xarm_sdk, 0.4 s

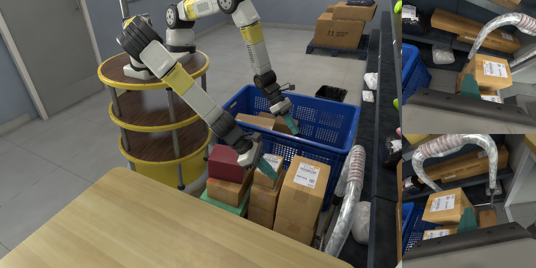R 763 -340 711, 67 18 -72, 13 -98 -12, 0. L 766 -29 707, 66 -21 -72, -15 -98 14, 0. Camera 894 -1003 1343, -43 70 -57, 86 50 -4
right.set_servo_cartesian([763.2, -339.7, 711.4, -170.4, -42.7, 1.1])
right.set_gripper_position(0)
left.set_servo_cartesian([766.4, -29.5, 707.4, 169.1, -43.0, -1.4])
left.set_gripper_position(0)

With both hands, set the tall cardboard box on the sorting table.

right.set_servo_cartesian([811.0, -321.9, 662.4, -168.2, -51.5, 0.0])
left.set_servo_cartesian([811.9, -36.5, 661.8, 166.3, -51.6, -0.3])
left.set_gripper_position(1)
